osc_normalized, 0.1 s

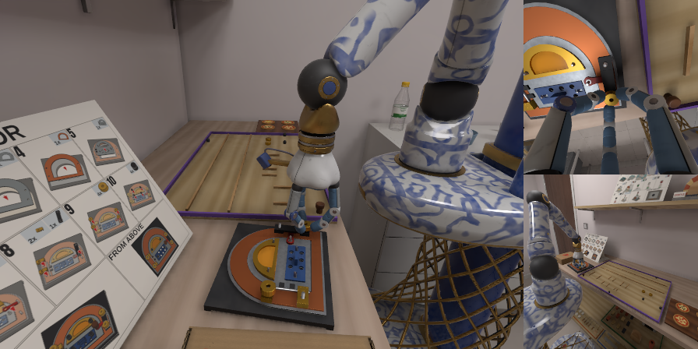R 387 233 46, 1 1 -100, -71 -70 -1, 18, tips 0 -17 146, 18 7 147, -13 5 145. Base. Camera 452 669 348, 5 -90 -42, -100 -6 1

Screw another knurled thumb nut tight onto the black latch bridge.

[-0.005, 0.001, 0.003, 0.006, 0.012, -0.011, 0.72, 0.000, -0.010, -0.003, 0.000, 0.000, 0.000, -0.001, 0.007, 0.000, 0.000, 0.000, 0.000]
